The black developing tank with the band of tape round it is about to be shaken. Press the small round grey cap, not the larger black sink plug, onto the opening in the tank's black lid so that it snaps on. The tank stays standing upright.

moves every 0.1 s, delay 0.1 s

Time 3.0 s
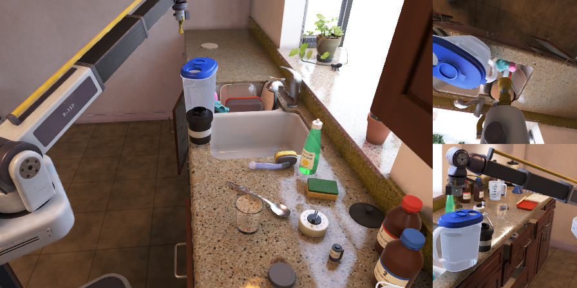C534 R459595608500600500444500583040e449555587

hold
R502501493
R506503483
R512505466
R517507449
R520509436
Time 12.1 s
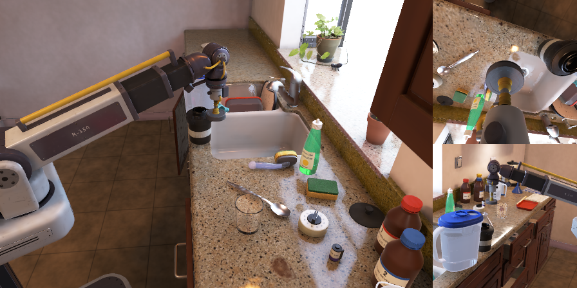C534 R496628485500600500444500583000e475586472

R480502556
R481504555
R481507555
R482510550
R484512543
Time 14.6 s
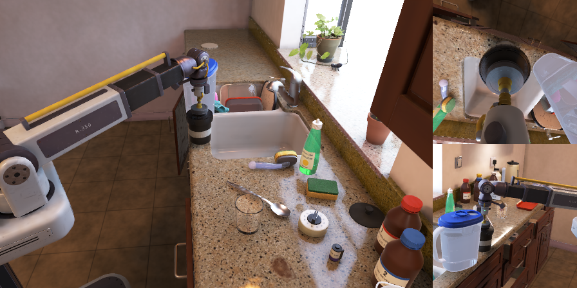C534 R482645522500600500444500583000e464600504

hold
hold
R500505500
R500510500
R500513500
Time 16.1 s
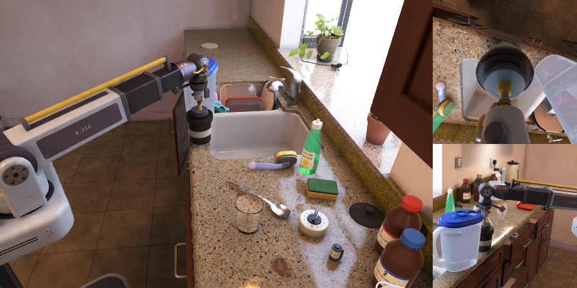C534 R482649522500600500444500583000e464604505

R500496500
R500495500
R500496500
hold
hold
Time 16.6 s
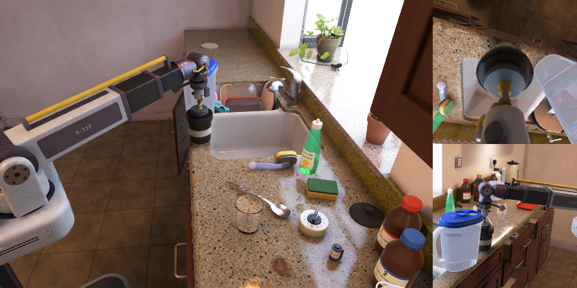C534 R482648522500600500444500583000e464603504

R500501500
R500503500500500500530
R500503500
hold
hold
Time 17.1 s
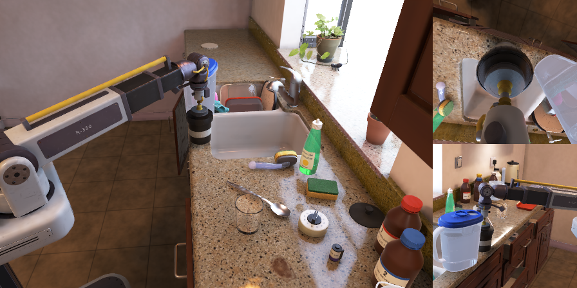C534 R482648522500600500444500583040e464603504

hold
hold
R500501500
R500494500
R500484500
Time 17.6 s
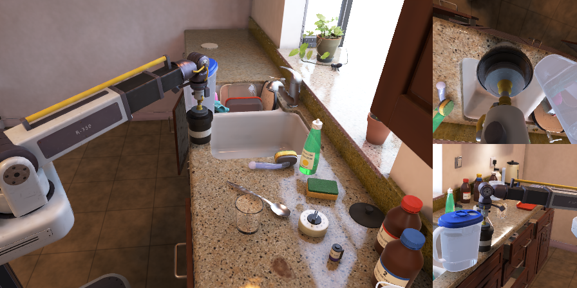C534 R482647522500600500444500583040e464602504

R500470500
R500459500
R500459500
R500467500
R500480500
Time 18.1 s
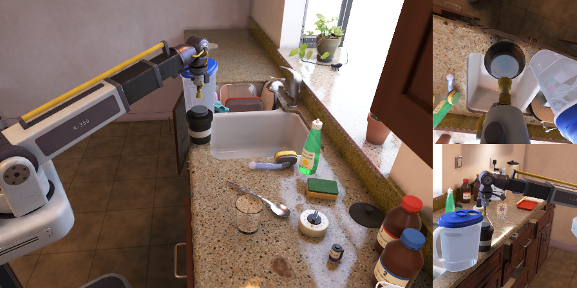C534 R482631522500600500444500583040e464588505

hold
hold
hold
hold
hold
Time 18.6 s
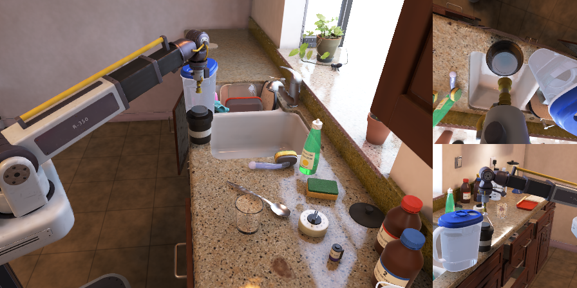C534 R482629522500600500444500583040e465586505

hold
hold
hold
hold
hold
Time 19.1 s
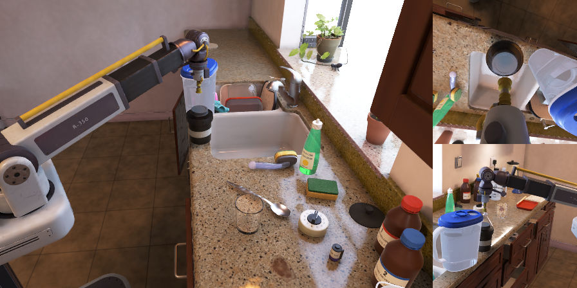C534 R482629522500600500444500583040e465586505

hold
hold
hold
hold
hold
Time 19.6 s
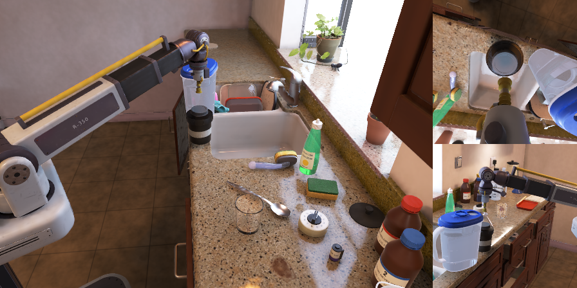C534 R482629522500600500444500583040e465586505

done
